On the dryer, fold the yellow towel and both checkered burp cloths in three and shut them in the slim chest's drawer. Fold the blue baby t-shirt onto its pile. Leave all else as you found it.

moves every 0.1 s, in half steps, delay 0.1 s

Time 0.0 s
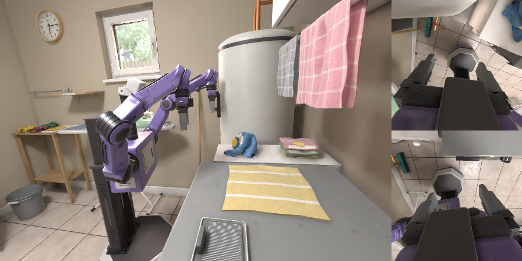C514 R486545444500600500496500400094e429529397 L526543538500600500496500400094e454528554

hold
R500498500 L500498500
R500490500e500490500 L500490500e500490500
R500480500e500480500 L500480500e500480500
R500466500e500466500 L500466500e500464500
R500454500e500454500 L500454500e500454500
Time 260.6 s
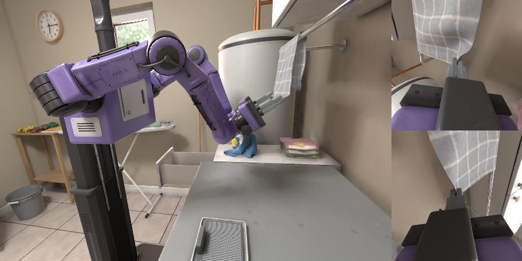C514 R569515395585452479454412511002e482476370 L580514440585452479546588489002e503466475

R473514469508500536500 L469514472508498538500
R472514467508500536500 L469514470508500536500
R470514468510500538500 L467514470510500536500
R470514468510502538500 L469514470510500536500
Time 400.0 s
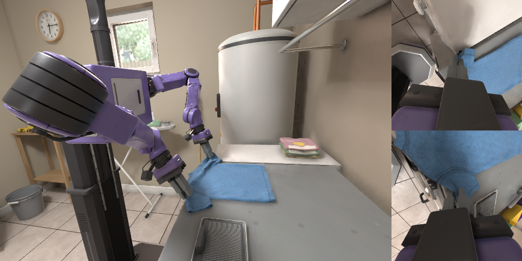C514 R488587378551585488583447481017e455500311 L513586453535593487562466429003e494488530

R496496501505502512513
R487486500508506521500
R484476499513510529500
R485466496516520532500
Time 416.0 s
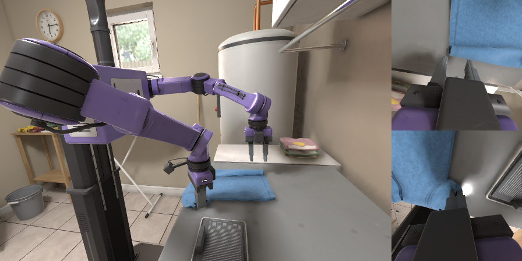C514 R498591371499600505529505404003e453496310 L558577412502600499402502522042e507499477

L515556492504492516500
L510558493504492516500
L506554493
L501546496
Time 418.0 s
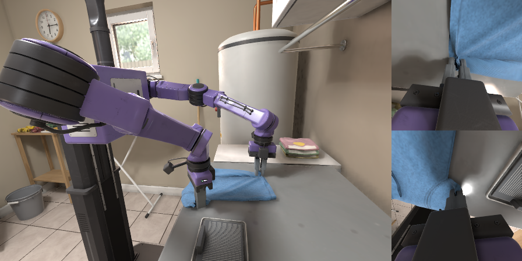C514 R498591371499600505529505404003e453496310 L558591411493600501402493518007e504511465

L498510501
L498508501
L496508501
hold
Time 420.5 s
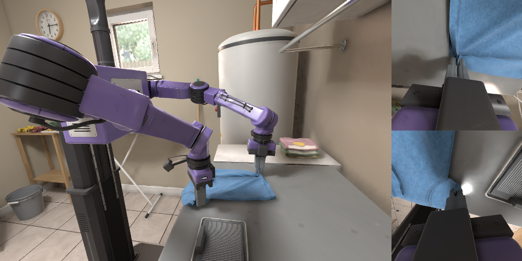C514 R498589371499600505529505404003e453495310 L558588411493600501402493518006e505508467

B504500500
B507500500
B509500500
B510500500
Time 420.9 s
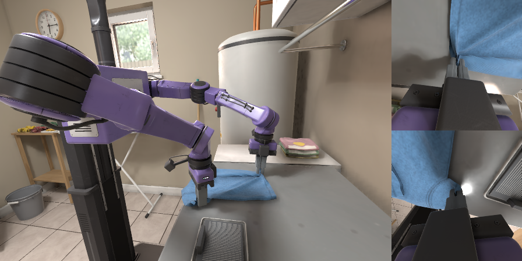C514 R500589370499600505529505404003e455495310 L560588411493600501402493518006e507508467

B509500500
B508500500
L498498501 B505500500
hold
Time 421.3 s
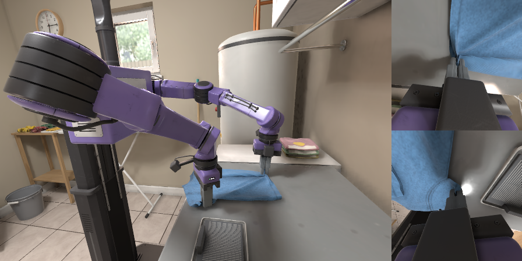C514 R504589370499600505529505404003e458495309 L563589410493600501402493518006e510508466

B501500500
hold
B502500500
B503500500
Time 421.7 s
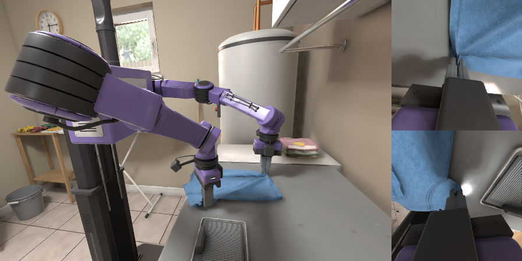C514 R504589370499600505529505404003e459495309 L563588410493600501402493518006e511508466

B504500500
B504500500
B505500500
B505500500
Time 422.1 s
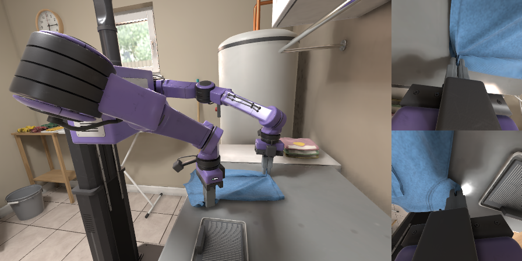C514 R506589369499600505529505404003e460495309 L565588410493600501402493518006e512508466

B506500500
B506500500
B506500500
B505500500
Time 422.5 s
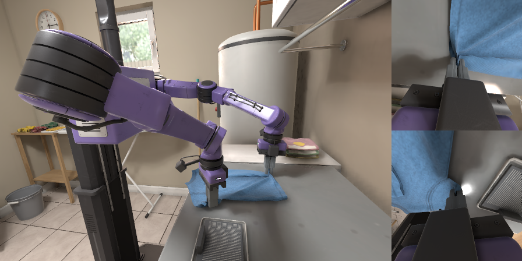C514 R508589369499600505529505404003e463495308 L567588409493600501402493518006e515508466

B505500500
B504500500
B497500500
B491500500
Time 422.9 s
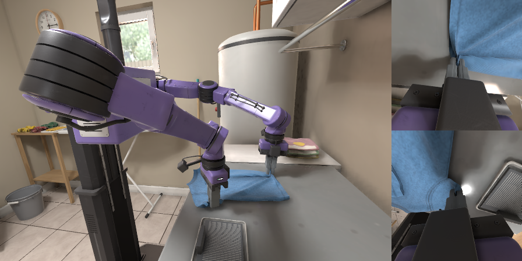C514 R508589369499600505529505404003e463495308 L568588409493600501402493518006e515508465

B489500500
hold
hold
hold
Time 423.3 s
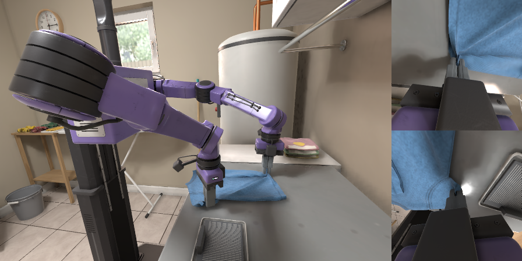C514 R505589369499600505529505404003e461495309 L565588410493600501402493518006e513508466

hold
hold
hold
hold
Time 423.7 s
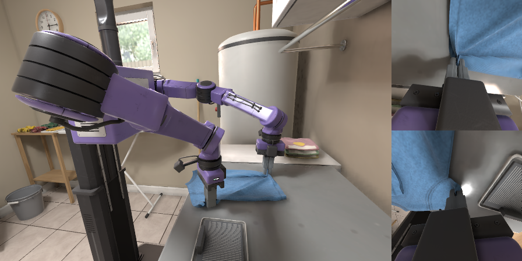C514 R505589369499600505529505404003e460495309 L565588410493600501402493518006e512508466

hold
hold
hold
hold
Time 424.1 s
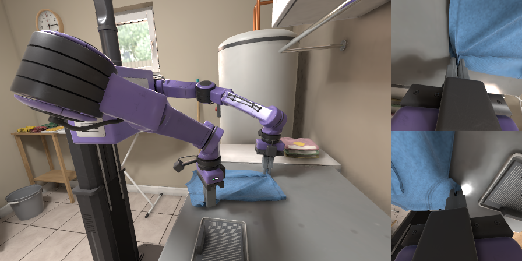C514 R506590369499600505529505404003e460495309 L565588410493600501402493518006e512508466

hold
hold
hold
hold
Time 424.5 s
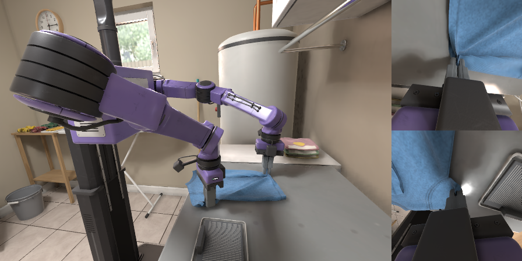C514 R506589369499600505529505404003e460495309 L565588410493600501402493518006e512508466

B498500500
B496500500
B494500500
B495500500
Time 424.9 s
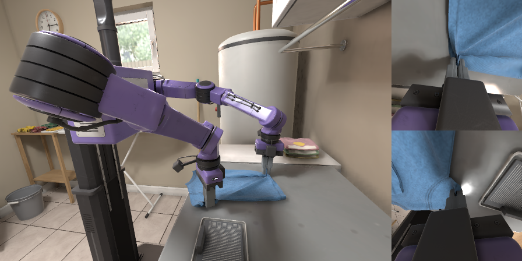C514 R504589370499600505529505404003e459495309 L563588410493600501402493518006e511508466

B501500500
hold
hold
hold
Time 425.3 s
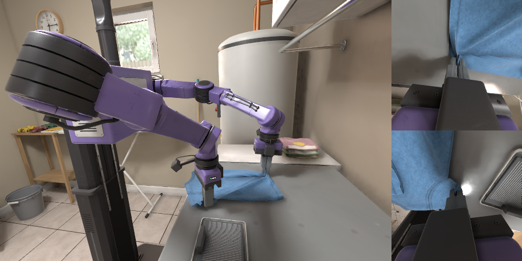C514 R505590369498600505529505404003e459495309 L564589410493600501402493518006e511508466

hold
hold
hold
hold
